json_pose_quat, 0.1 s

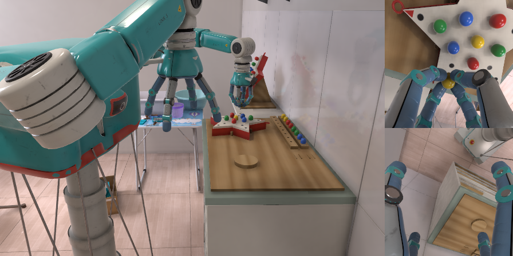R 393 -145 247, 0 0 -100, 1 100 0, 126, tips 0 -73 123, 72 0 123, 0 72 123, -72 0 123. L 404 464 96, 0 0 -100, -10 -99 0, 12, tips 0 12 123, 13 0 123, 0 -13 123, -13 0 123. Base. Camera 603 -685 436, -31 88 -36, 95 32 -2
{"right": {"position": [0.393, -0.145, 0.247], "rotation": [0.001, -0.004, -1.000, 0.000], "gripper": 0.126, "thumb": [0.000, -0.073, 0.123], "index": [0.072, 0.000, 0.123], "middle": [0.000, 0.072, 0.123], "ring": [-0.072, 0.000, 0.123]}, "left": {"position": [0.404, 0.464, 0.096], "rotation": [0.002, -0.999, 0.051, 0.002], "gripper": 0.012, "thumb": [0.000, 0.012, 0.123], "index": [0.013, 0.000, 0.123], "middle": [0.000, -0.013, 0.123], "ring": [-0.013, 0.000, 0.123]}, "base": [0.000, 0.000, 0.000]}

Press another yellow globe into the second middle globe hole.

{"right": {"position": [0.394, -0.145, 0.247]}, "left": {"position": [0.400, 0.461, 0.091], "rotation": [0.000, -0.999, 0.051, 0.004], "gripper": 0.000, "thumb": [0.000, -0.001, 0.116], "index": [-0.005, 0.000, 0.112], "middle": [0.000, 0.007, 0.112], "ring": [0.005, 0.000, 0.112]}}
